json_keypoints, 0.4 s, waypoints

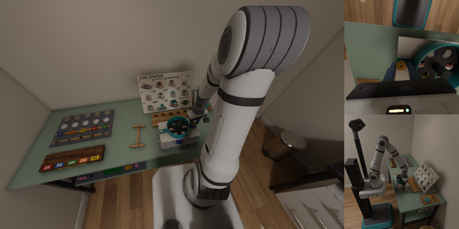R 398 -61 146, 0 1 -100, -26 97 0, 32. Base. Camera 0 139 748, 63 -9 -77, -14 -99 0
{"arm": {"points": [398.0, -61.8, 266.2, 404.9, -86.4, 146.0, 391.4, -35.9, 146.3]}, "base": [0.0, 0.0, 0.000]}

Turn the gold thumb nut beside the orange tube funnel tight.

{"arm": {"points": [398.8, -61.6, 266.7, 422.4, -71.3, 146.5, 374.3, -50.9, 146.8]}}
